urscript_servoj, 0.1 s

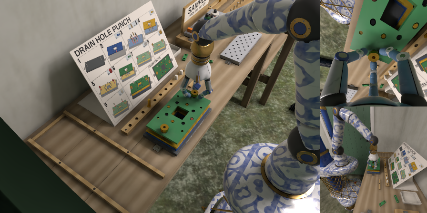R joints -4 17 -19 114 7 51 -16, 449 -91 68, 0 0 -100, 100 -6 0, 33, tips 0 -25 146, 21 12 147, -21 12 147. Torso joints 438. Base. Camera 166 562 768, 37 -56 -75, -82 -57 2
servoj([-0.0618, 0.2919, -0.3356, 1.9852, 0.1192, 0.8856, -0.2811])
rq_move(196)
set_thumb([0.000, -0.025, 0.146])
set_index([0.021, 0.012, 0.147])
set_middle([-0.021, 0.012, 0.147])
set_torso([0.438])
set_base([0.000, 0.000, 0.0000])

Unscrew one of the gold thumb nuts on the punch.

servoj([-0.1288, 0.2978, -0.4138, 1.9885, 0.1510, 0.8834, 0.1574])
set_index([0.022, 0.011, 0.147])
set_middle([-0.021, 0.012, 0.146])
set_base([0.000, 0.000, -0.0001])
